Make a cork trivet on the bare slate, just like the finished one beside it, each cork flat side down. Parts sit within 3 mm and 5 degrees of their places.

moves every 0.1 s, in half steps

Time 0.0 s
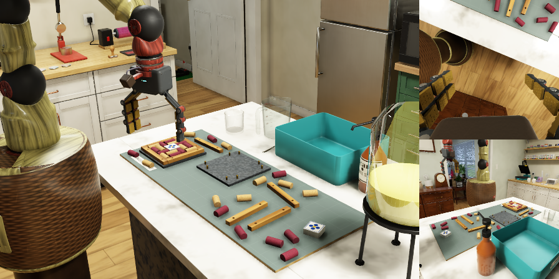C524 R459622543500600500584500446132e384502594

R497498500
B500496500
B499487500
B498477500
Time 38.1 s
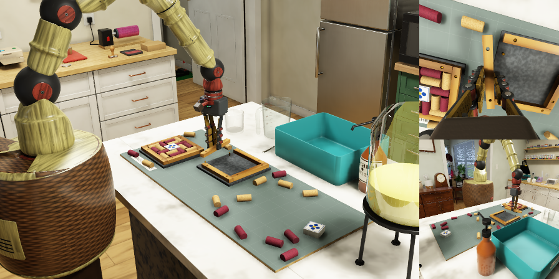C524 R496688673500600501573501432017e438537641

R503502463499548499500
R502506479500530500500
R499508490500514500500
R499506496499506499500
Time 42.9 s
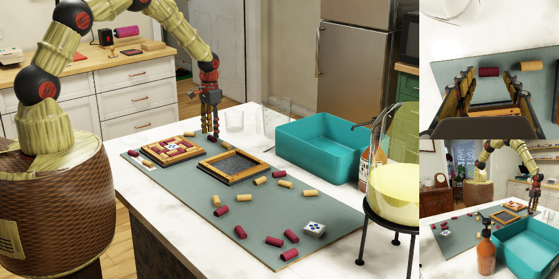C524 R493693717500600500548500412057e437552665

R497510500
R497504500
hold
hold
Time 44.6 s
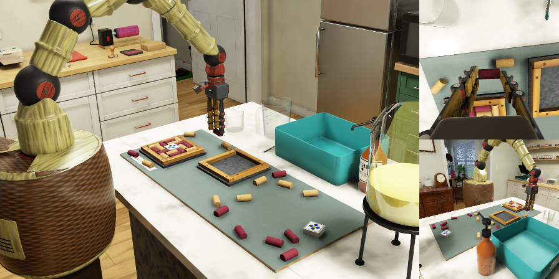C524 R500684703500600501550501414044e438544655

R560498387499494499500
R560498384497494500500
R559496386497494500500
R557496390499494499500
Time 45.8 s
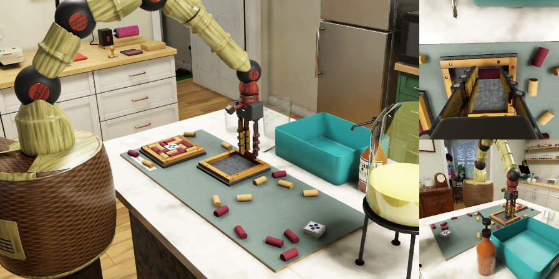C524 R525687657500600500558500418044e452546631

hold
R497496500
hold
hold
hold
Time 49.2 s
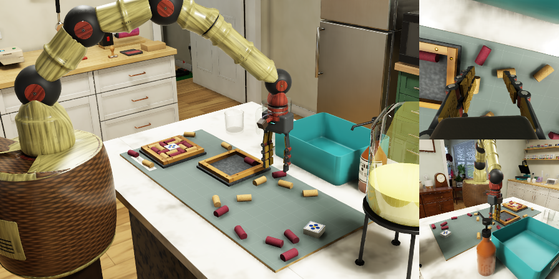C524 R546687625499600500576501435056e462554615

R533502439499488499500
R519504465499492499500
R509506483
R500506494
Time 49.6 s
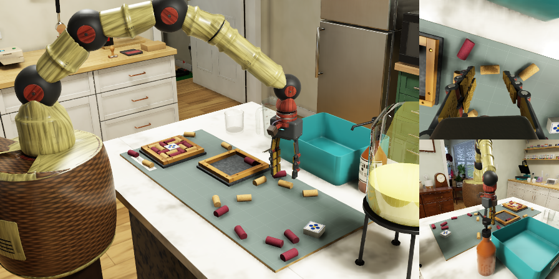C524 R551689618499600500579501439056e466558610

R499502499
R497500500
hold
hold
hold
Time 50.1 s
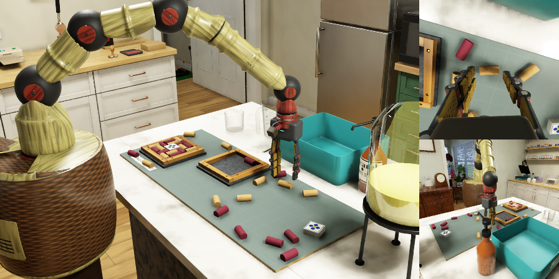C524 R551690618499600500579500439056e466559610

R497506500501498499500
R497518500
R497522500
R497518500499500499484
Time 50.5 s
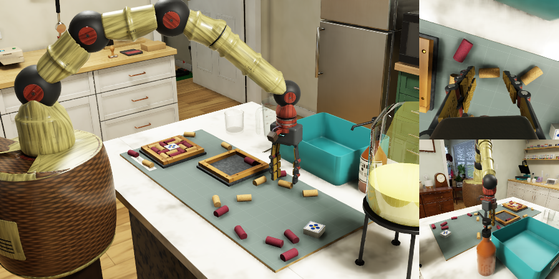C524 R551694618500600500580500440056e467561610

R497510500
hold
hold
hold
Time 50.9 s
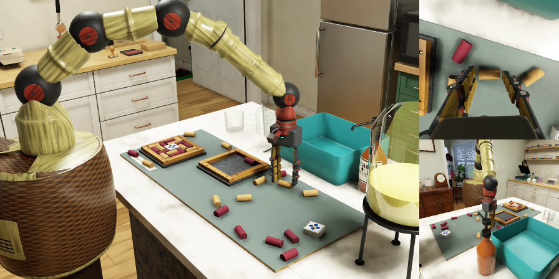C524 R551695618500600500580500440050e467562611

hold
hold
hold
hold
R497486500
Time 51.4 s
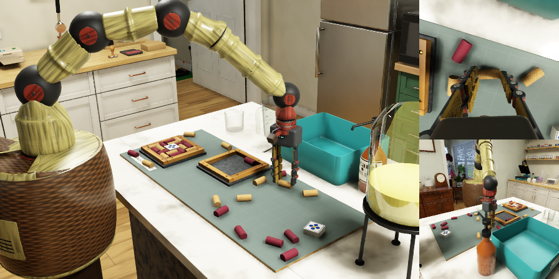C524 R551695618500600500580500440044e467562611

R497472500
R496458501
R491452503
R483458514500504500500
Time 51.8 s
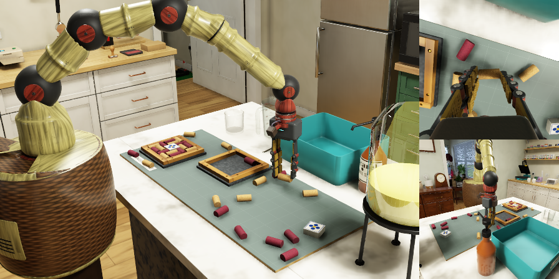C524 R550688618500600500580500440044e465557611

R471468531501508501500
R454482551500512500500
R443490567500516500500
R430496580500518500500
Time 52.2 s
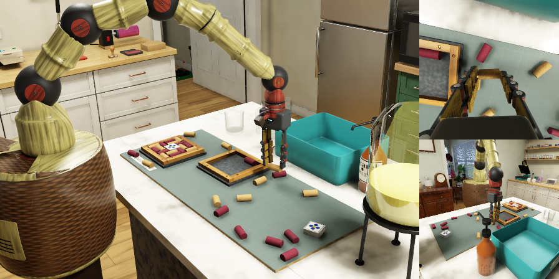C524 R542684629501600500574499433044e459550616

R426496584501518501500
R426496581501520501500
R432496576501520501500
R444498563501516501500
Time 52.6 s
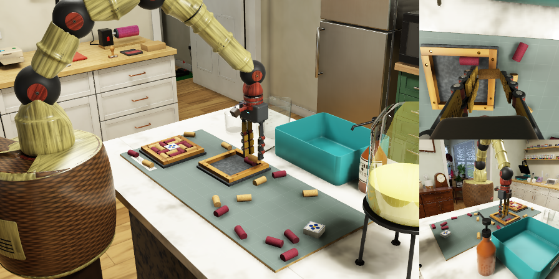C524 R527684647501600500563499422044e452544626

R457502548501510501500
R474506528501506501500
R486508511
R494506503
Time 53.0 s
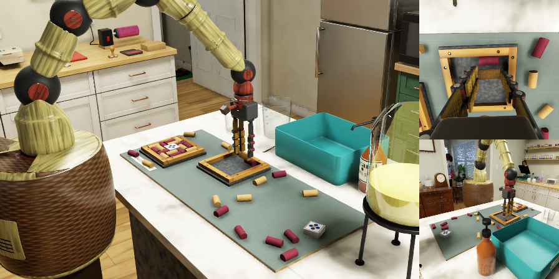C524 R521686654500600500559500419044e450543630

R496504501
hold
hold
hold
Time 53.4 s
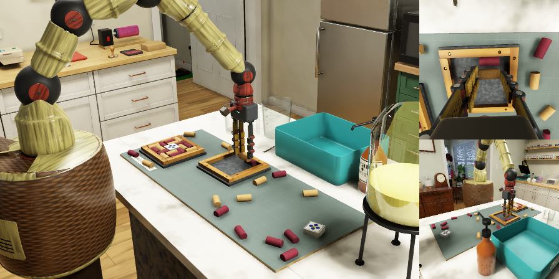C524 R521687654500600500559500419044e450544630

hold
hold
R497502497500502500500
R497506497
R497508497
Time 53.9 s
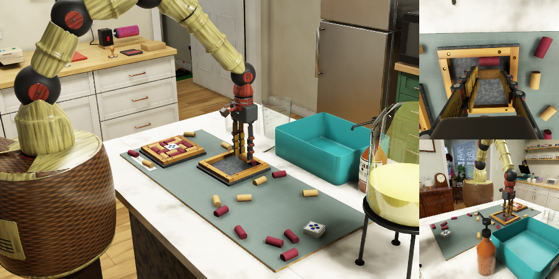C524 R520688654499600500558500419044e451544630

R499506499
R497506500
R497506500
R496508501
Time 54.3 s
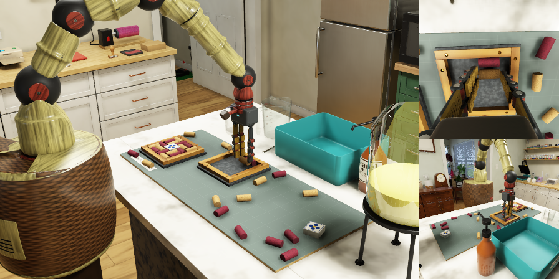C524 R521690654499600500558500419044e451546630

R496508501
R497506500
R497502497500500500512
R497500497
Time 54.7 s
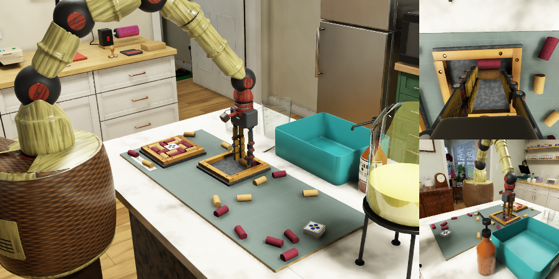C524 R520692654499600500558500419044e452547630

R499500499
hold
hold
hold
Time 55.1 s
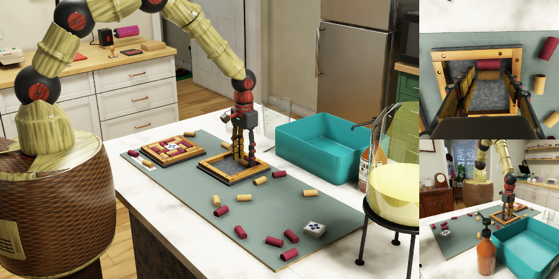C524 R521693654499600500558500419057e452548631

hold
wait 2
R496490499
R497482497
R503474492501498499500
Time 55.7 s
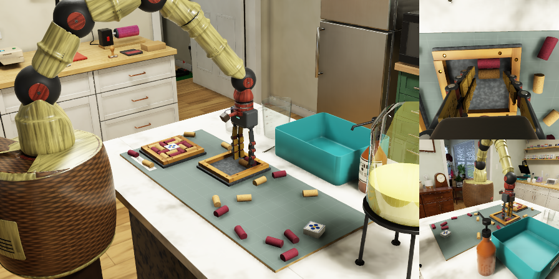C524 R521691654499600500558500419056e452547630

R511472483500492500500
R527474468500482500500
R544480448500472500500
R560488430500464500500
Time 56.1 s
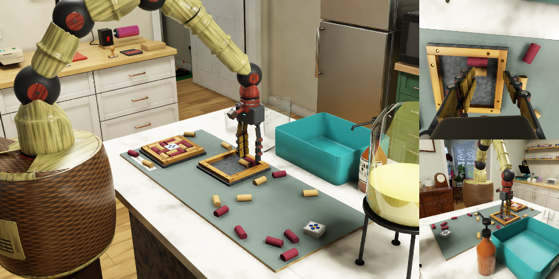C524 R527687647500600500568500427056e453546626

R571494416499458499500
R577496410499454499500
R577496410500452500500
R577496410499452499500
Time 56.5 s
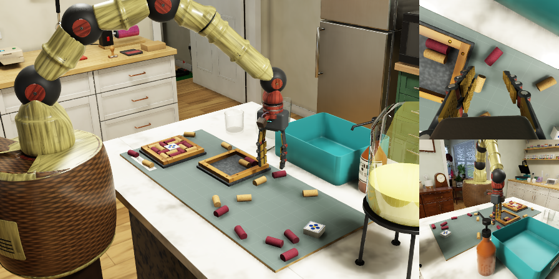C524 R544686628499600500589501454056e462553616

R577496410500452497500
R574496413500452497500
R570498417499456499500
R556500431499464499500
